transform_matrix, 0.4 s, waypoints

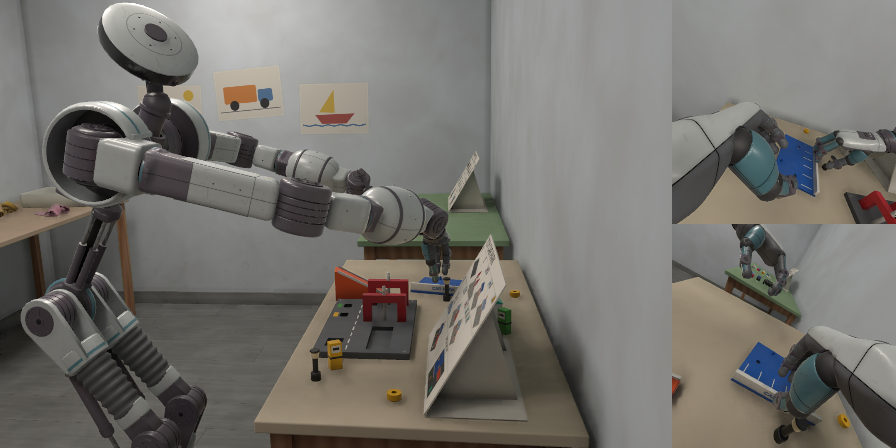R 814 308 70, 5 20 -98, 25 95 21, 28, tips 21 34 153, 30 82 154, 6 82 155. L 705 500 163, 21 -78 -59, -97 -26 0, 50, tips 21 -22 153, 30 -93 154, 6 -93 154. Base. Camera 849 -1588 601, -17 97 -20, 99 16 -4
right matrix: -0.966 0.253 0.055 0.814 0.259 0.945 0.198 0.308 -0.002 0.206 -0.979 0.070; gripper: 0.028; thumb: 0.021 0.034 0.153; index: 0.030 0.082 0.154; middle: 0.006 0.082 0.155
left matrix: 0.150 -0.966 0.212 0.705 -0.569 -0.260 -0.780 0.500 0.808 -0.003 -0.589 0.163; gripper: 0.050; thumb: 0.021 -0.022 0.153; index: 0.030 -0.093 0.154; middle: 0.006 -0.093 0.154
base: 0.000 0.000 0.000

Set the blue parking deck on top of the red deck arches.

right matrix: -0.966 0.253 0.054 0.814 0.258 0.945 0.198 0.312 -0.001 0.206 -0.979 0.037; gripper: 0.017; thumb: 0.021 0.039 0.153; index: 0.030 0.077 0.154; middle: 0.006 0.077 0.155
left matrix: 0.150 -0.966 0.211 0.705 -0.570 -0.259 -0.780 0.500 0.808 -0.003 -0.589 0.163; thumb: 0.021 -0.023 0.153
